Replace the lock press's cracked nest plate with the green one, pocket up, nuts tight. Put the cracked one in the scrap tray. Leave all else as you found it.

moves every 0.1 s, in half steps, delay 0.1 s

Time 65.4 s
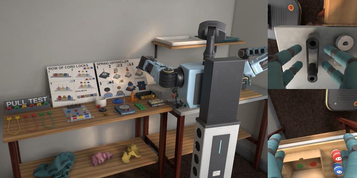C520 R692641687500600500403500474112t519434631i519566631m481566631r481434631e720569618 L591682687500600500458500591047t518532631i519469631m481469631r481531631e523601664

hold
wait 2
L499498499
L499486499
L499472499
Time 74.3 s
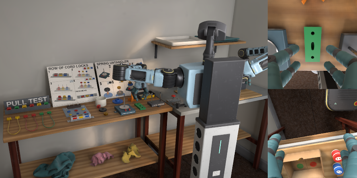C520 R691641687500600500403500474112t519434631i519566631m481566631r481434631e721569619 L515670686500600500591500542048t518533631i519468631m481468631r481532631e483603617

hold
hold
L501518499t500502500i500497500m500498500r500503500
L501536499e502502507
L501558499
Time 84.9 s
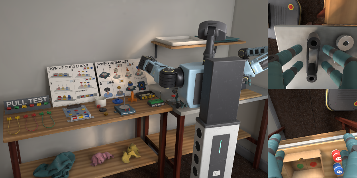C520 R692641687500600500403500474112t519434631i519566631m481566631r481434631e720569619 L592682687500600500457500590033t518524631i519475631m481475631r481525631e523601664

Lt500496499i500506498m500507498r500494498
Lt500490495i500516493m500516493r500485493
Lt500483491i500526486m500526486r500475486
L499488499t500482491i500527486m500527486r500473486
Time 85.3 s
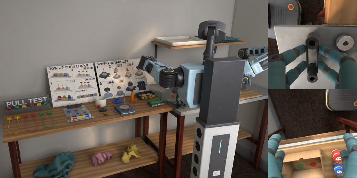C520 R692641687500600500403500474112t519434631i519566631m481566631r481434631e720569619 L592682687500600500457500590018t518517631i519483631m481483631r481517631e523601664

L499468499t500483492r500474487
L499442499
L499420499t500484493
L496400499
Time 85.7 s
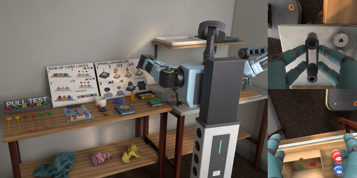C520 R692641687500600500403500474112t519434631i519566631m481566631r481434631e720569618 L592676687500600500457500590017t518516630i519483631m481484631r481517630e522599664

L489386500
L466392506
L435414516
L407444525
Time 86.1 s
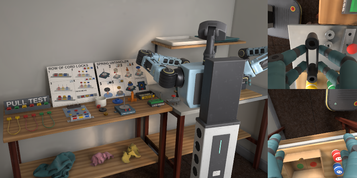C520 R692641687500600500403500474112t519434631i519566631m481566631r481434631e720569619 L589658688500600501457499590017t518516630i519483631m481484631r481517630e519591661

L388472531
L379488534
L375498533499502501500
L376500531e445510450
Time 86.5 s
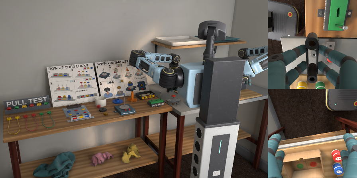C520 R691641687500600500403500474112t519434631i519566631m481566631r481434631e721569619 L570653693501600500458500591017t518516630i519483631m481484631r481517630e507590653

L376500531e452506452
L389506530
L411516523
L441520516
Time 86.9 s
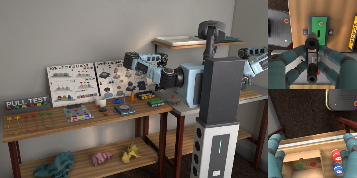C520 R691641687500600500403500474112t519434631i519566631m481566631r481434631e721569618 L551654699501600500458501591017t518516630i519483631m481484631r481517630e498592644

L469514506
hold
hold
hold
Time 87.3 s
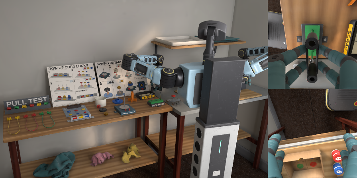C520 R691641687500600500403500474112t519434631i519566631m481566631r481434631e720569618 L545656700500600500458500591017t518516630i519483631m481484631r481517630e496593642

hold
L501502499501502501500
L501506499
L501510499501504501500
L500512497
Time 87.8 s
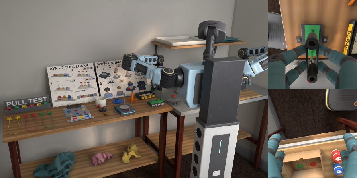C520 R691641687500600500403500474112t519434631i519566631m481566631r481434631e720569618 L545657701500600500459500591017t518516630i519483631m481484631r481517630e496593642

L500514497
L500514497500500500500
hold
hold
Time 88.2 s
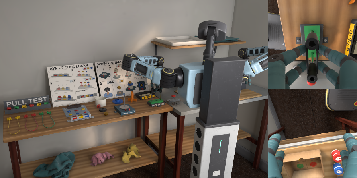C520 R691641687500600500403500474112t519434631i519566631m481566631r481434631e720569618 L545659700499600500460500592017t518516630i519483631m481484631r481517630e496594642

hold
hold
L499524499
L499548499
L499568499
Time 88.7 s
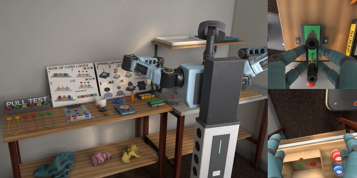C520 R692641687500600500403500474112t519434631i519566631m481566631r481434631e720568619 L545661700499600500460499592017t518516630i519483631m481484631r481517630e496595643

L499570499
L499558499501500499500
L499542499
L500524497
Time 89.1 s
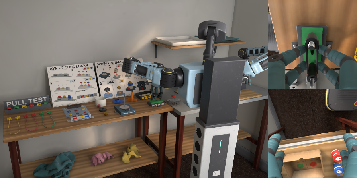C520 R691641687500600500403500474112t519434631i519566631m481566631r481434631e721569619 L545672700500600500460500592017t518516630i519483631m481484631r481517630e497599644

hold
hold
hold
L499500499t500488495i500521490m500521490r500481491
Lt500496499i500507498m500507498r500493498
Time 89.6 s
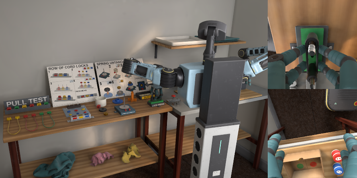C520 R691641687500600500403500474112t519434631i519566631m481566631r481434631e720569619 L545674700500600501460499592017t518516630i519483631m481484631r481517630e497601644

Lt500501500i500499500m500499500r500501500
Lt500503500i500497500m500497500r500503500
Lt500505500i500495500m500495500r500505500
Lt500511500i500490500m500489500r500510500
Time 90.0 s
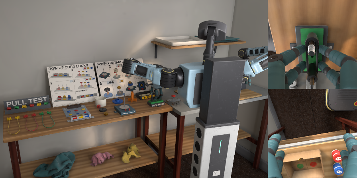C520 R692641687500600500403500474112t519434631i519566631m481566631r481434631e720569619 L545674700500600501460499592021t518518630i519481631m481481631r481519631e497601644

Lt500509501
Li500494500m500494500
hold
hold
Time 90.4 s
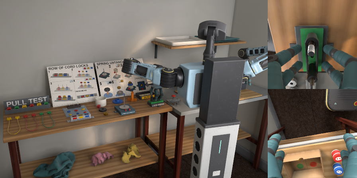C520 R691641687500600500403500474112t519434631i519566631m481566631r481434631e720569618 L545675700500600501460499592040t518528631i519472631m481472631r481528631e497601644

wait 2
L500496497
L500484497
L499466499
L500444500
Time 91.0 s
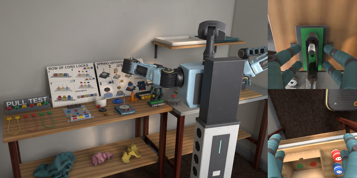C520 R691641687500600500403500474112t519434631i519566631m481566631r481434631e720569618 L545673700500600501460499592041t518528631i519471631m481472631r481529631e496601644

L504428501e504466498
L533426512
L566434527
L600456540497498500500
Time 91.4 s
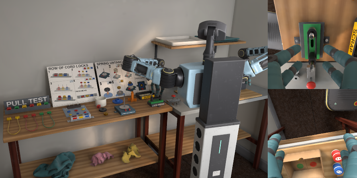C520 R691641687500600500403500474112t519434631i519566631m481566631r481434631e720568619 L548662702500600501460499592041t518528631i519471631m481472631r481529631e497596644

L620478548
L629502551499496499500
L626520548
L594544534
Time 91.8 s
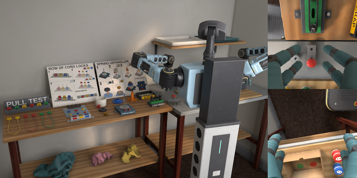C520 R692641688500600500403500474112t519434631i519566631m481566631r481434631e720568619 L567659710500600499458501591041t518528631i519471631m481472631r481529631e510594656

L558558520
L526550508
hold
hold
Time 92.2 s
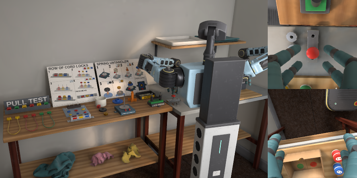C520 R692641687500600500403500474112t519434631i519566631m481566631r481434631e720568618 L578667714500600499458501591041t518528631i519471631m481472631r481529631e522598663

hold
hold
L504518501501500501500
L510540504
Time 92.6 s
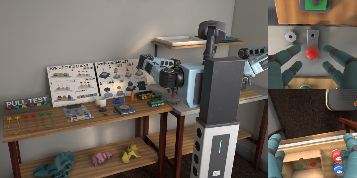C520 R692641687500600500403500474112t519434631i519566631m481566631r481434631e720568618 L578667714500600500458501591041t518528631i519471631m481472631r481529631e522599664

L510566504
L506578503
L500572500
L499556499
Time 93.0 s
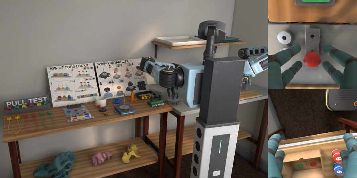C520 R692641687500600500403500474112t519434631i519566631m481566631r481434631e720568618 L580678715500600500458500591041t518528631i519471631m481472631r481529631e524603665

L499532499
L500514497
hold
hold
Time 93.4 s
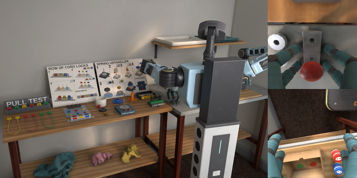C520 R692641687500600500403500474112t519434631i519566631m481566631r481434631e720568618 L580684715500600500458500591041t518528631i519471631m481472631r481529631e525607666

Lt500494500i500506500m500506500r500495500
Lt500489500i500512500m500511500r500489500
Lt500498500i500503500m500504500r500497500
Lt500492497i500513496m500513496r500487497
Lt500486494i500522491m500522491r500479492
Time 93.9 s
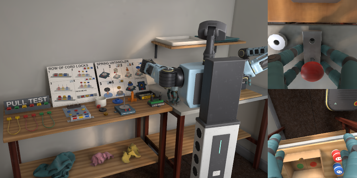C520 R692641687500600500403500474112t519434631i519566631m481566631r481434631e720568618 L580684715500600500458500591028t518522631i519478631m481478631r481522631e525607666

Lt500481493i500528488m500529487r500472488
hold
L500486497
L500474497
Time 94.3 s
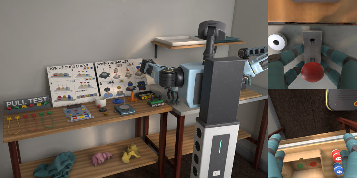C520 R692641687500600500403500474112t519434631i519566631m481566631r481434631e720569618 L580684715500600500458500591024t518520630i519480630m481480630r481521630e525607666

L497456497
L497440497
L497410497e493450493
L491386495
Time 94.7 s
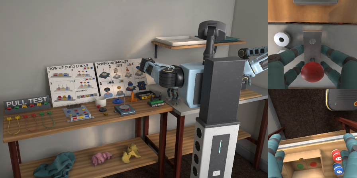C520 R692641687500600500403500474112t519434631i519566631m481566631r481434631e720568618 L579678715500600500458500591024t518520630i519480630m481480630r481520630e524604665

L468382484
L438398472
L407432458500502500500
L386464449
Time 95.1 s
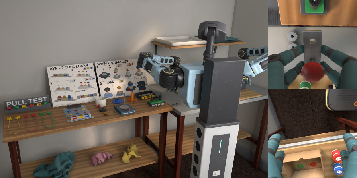C520 R692641687500600500403500474112t519434631i519566631m481566631r481434631e720569618 L575660713500600501458499591024t518520630i519480630m481480630r481520630e519594661

L373488445
L373498445
L394510452
L420520462
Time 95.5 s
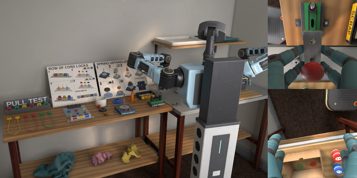C520 R691641687500600500403500474112t519434631i519566631m481566631r481434631e720569618 L556656705500600501459499591024t518520630i519480630m481480630r481520630e503593649

L451520476
hold
hold
hold
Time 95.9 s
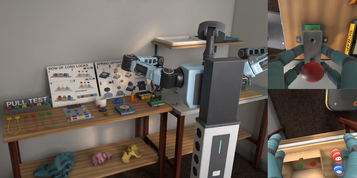C520 R691641687500600500403500474112t519434631i519566631m481566631r481434631e720569618 L545659700500600501459499591024t518520630i519480630m481480630r481520630e496595642

hold
hold
L499502499
L499506499499500499500
L499510499
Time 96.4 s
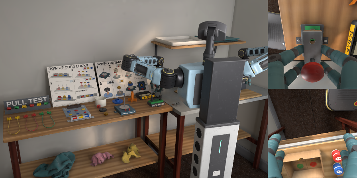C520 R691641687500600500403500474112t519434631i519566631m481566631r481434631e720569618 L545659700500600500459500591024t518520630i519480630m481480630r481520630e496595642

L500512497
L500514497
L500514497
L500512497
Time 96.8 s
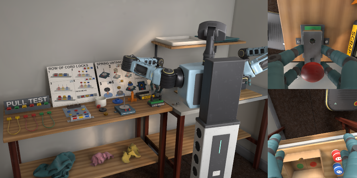C520 R691641687500600500403500474112t519434631i519566631m481566631r481434631e720569618 L545662700500600500459501591024t518520630i519480630m481480630r481520630e496596642

L500512497
L500512497
L500514497
L499514499
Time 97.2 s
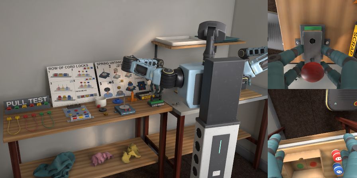C520 R691641687500600500403500474112t519434631i519566631m481566631r481434631e720569618 L545664700500600500459501591024t518520630i519480630m481480630r481520630e496597643

L499512499
L499512499
L500512497
L500512497
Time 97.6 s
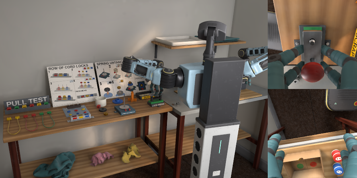C520 R691641687500600500403500474112t519434631i519566631m481566631r481434631e720569618 L545666700500600500459500591024t518520630i519480630m481480630r481520630e496598643

hold
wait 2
Lt500486495i500522491m500523490r500477490
Lt500494498i500510497m500510497r500490497
Lt500501500i500499500m500499500r500501500
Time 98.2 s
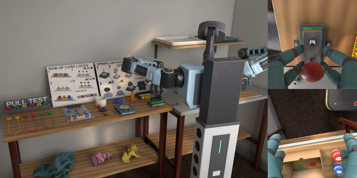C520 R691641687500600500403500474112t519434631i519566631m481566631r481434631e720569618 L545668700500600500459501591024t518520630i519480630m481480630r481521630e496599643

Lt500503500i500497500m500497500r500503500
Lt500504500i500496500m500496500r500505500
Lt500508500i500493500m500492500r500508500
Lt500507501i500493500
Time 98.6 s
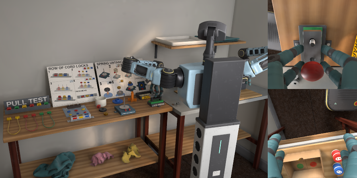C520 R691641687500600500403500474112t519434631i519566631m481566631r481434631e720569618 L545668700500600500459500591030t518523630i519477630m481477631r481524631e496599643

Lr500504500
hold
hold
hold
L499476499
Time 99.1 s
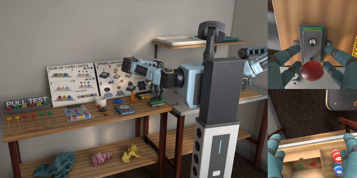C520 R691641687500600500403500474112t519434631i519566631m481566631r481434631e720569618 L545668700500600500459500591044t518530631i519470630m481471631r481529631e496599643

L501446499e501472496
L530430498
L569436497
L606458496
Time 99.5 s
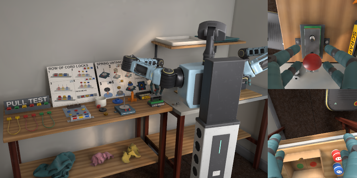C520 R691641687500600500403500474112t519434631i519566631m481566631r481434631e720569618 L546661700500600500459500591044t518530631i519470630m481470631r481529631e497595643

L630478497
L640498495
L640514495501500499500
L616550494
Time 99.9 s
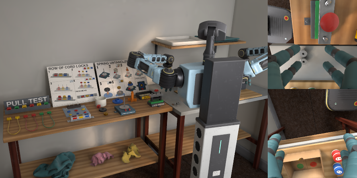C520 R692641687500600500403500474112t519434631i519566631m481566631r481434631e720569618 L566656700500600500459500591044t518530631i519470630m481470631r481529631e507592653

L583584497
L547598497
L518590498
L504560498
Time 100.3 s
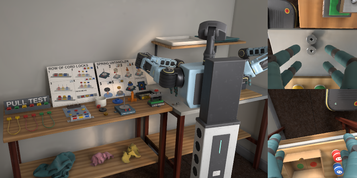C520 R692641687500600500403500474112t519434631i519566631m481566631r481434631e720569618 L582667700500600500459500591044t518530631i519470630m481470631r481529631e518597661

Le503510503
L498510496
hold
hold
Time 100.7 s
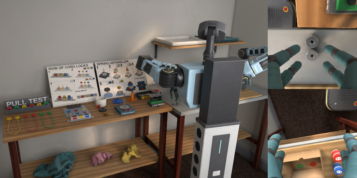C520 R692641687500600500403500474112t519434631i519566631m481566631r481434631e720569618 L583675700500600500459500591044t518530631i519470630m481470631r481529631e519600662

L499500499
hold
L499500499
L499516499501502501500
L499536499
